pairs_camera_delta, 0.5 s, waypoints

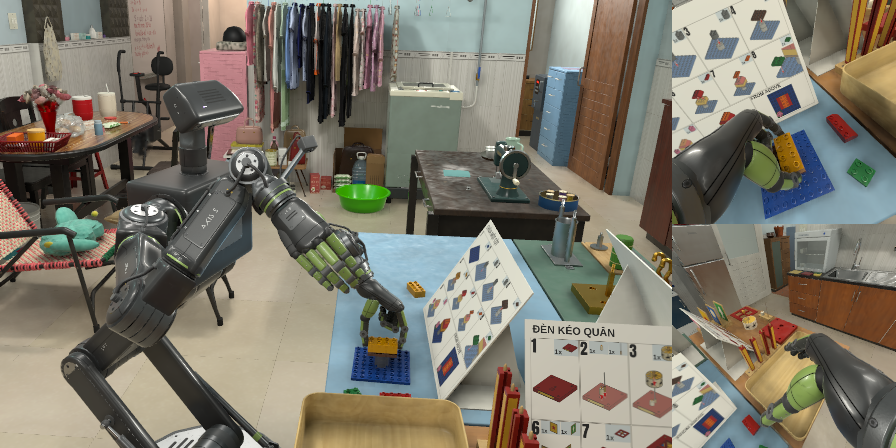R 15 64 986, 60 67 44, 30 32 -90, 96, tips 15 -12 123, 21 106 124, 4 106 125, -13 107 122, -28 104 102. L 104 258 1288, -6 100 2, -99 -6 8, 39, tips 16 -9 124, 15 -82 125, 6 -45 62, -10 -43 56, -22 -42 51. Base. Camera 739, 3 -94 -33

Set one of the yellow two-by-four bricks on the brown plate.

R: position x=+0 y=+0 z=+0 thumb thumb_x=+0 thumb_y=+0 thumb_z=+0 | L: position x=+0 y=+2 z=+1 rotation rx=+0.1 ry=+0.0 rz=+0.0 grip=-15 thumb thumb_x=+1 thumb_y=-23 thumb_z=-3 index index_x=+2 index_y=+22 index_z=-3 middle middle_x=+0 middle_y=+0 middle_z=+0 ring ring_x=+0 ring_y=+0 ring_z=+0 little little_x=+0 little_y=+0 little_z=+0 | base forward=+0 left=+0 turn_left=+0.0
